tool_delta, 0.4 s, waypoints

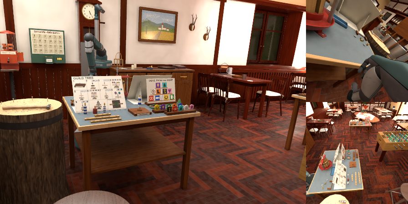R -651 511 2352, 0 100 0, -18 0 -98, 21, tips 16 22 106, 17 72 107, 6 44 74. Base. Camera 1311, 1 25 97, 100 -5 0

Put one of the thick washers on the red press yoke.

R500508500t500500500i500500500m500500500 B500500500
